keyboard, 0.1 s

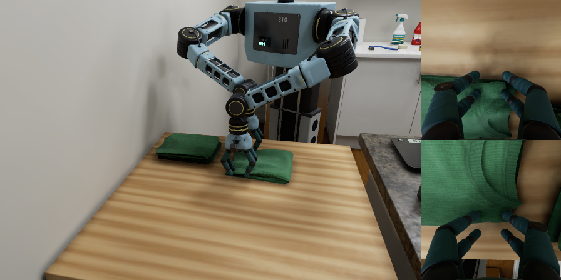R 130 546 1095, 7 100 4, -96 5 27, 36, tips 19 -26 131, 19 26 131, -19 26 131, -19 -26 131. L 86 546 924, 4 100 -7, -96 6 27, 36, tips 18 26 131, 19 -26 131, -19 -26 131, -19 26 131. Base. Camera 1425, -1 43 90, 100 2 0

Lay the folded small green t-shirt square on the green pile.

R> x1
